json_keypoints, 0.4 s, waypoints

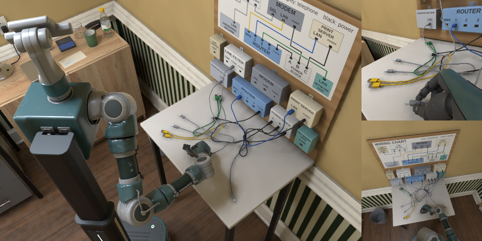R 214 -370 33, 35 57 -74, 87 -49 4, 0, tips 16 36 125, 18 56 126, 7 43 66, -10 40 58, -21 40 53. Base. Camera -626 -485 1248, 64 11 -76, 8 -99 -8
{"arm": {"points": [172.0, -437.6, 122.3, 205.8, -364.7, 32.6, 223.2, -374.5, 33.5], "thumb": [16.2, 36.2, 124.8], "index": [18.1, 55.6, 126.4], "middle": [6.7, 43.3, 65.5], "ring": [-9.6, 40.2, 58.2], "little": [-21.3, 40.5, 52.8]}, "base": [0.0, 0.0, 0.000]}

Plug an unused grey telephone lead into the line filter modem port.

{"arm": {"points": [186.4, -443.5, 188.9, 221.1, -374.0, 96.9, 237.1, -386.0, 96.0], "thumb": [16.5, 49.7, 120.0], "index": [18.9, 41.7, 121.3], "middle": [6.7, 44.3, 63.5], "ring": [-10.5, 41.7, 56.2], "little": [-21.3, 41.3, 51.3]}, "base": [0.1, -0.1, 0.000]}
